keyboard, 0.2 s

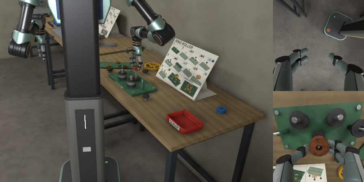R 20 709 1784, 0 100 0, -49 0 87, 45, tips 0 -31 145, 12 31 146, -12 31 147. L -587 646 1757, 0 100 0, 44 0 -90, 55, tips 0 37 145, 12 -35 147, -12 -36 147. Base. Camera 1687, 1 45 89, 100 -3 0

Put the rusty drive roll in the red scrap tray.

R> r15 x15
